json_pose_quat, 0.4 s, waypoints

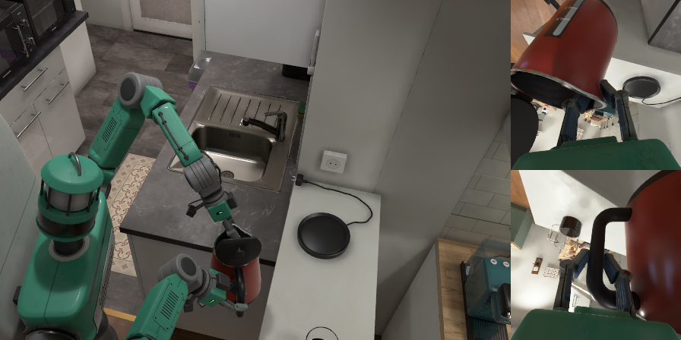R 494 -125 370, 71 4 -70, -6 100 0, 24. L 481 57 412, 42 -26 -87, -6 95 -31, 12. Base. Camera 439 -722 1480, 8 69 -72, 100 -5 5
{"right": {"position": [0.494, -0.125, 0.370], "rotation": [0.384, -0.030, 0.923, 0.011], "gripper": 0.024}, "left": {"position": [0.481, 0.057, 0.412], "rotation": [0.209, -0.063, 0.965, -0.146], "gripper": 0.012}, "base": [0.000, 0.000, 0.000]}

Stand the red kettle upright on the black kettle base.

{"right": {"position": [0.492, -0.126, 0.370], "rotation": [0.383, -0.030, 0.923, 0.012], "gripper": 0.001}, "left": {"position": [0.480, 0.058, 0.421], "rotation": [0.217, -0.073, 0.960, -0.163], "gripper": 0.000}, "base": [0.089, -0.004, 0.037]}
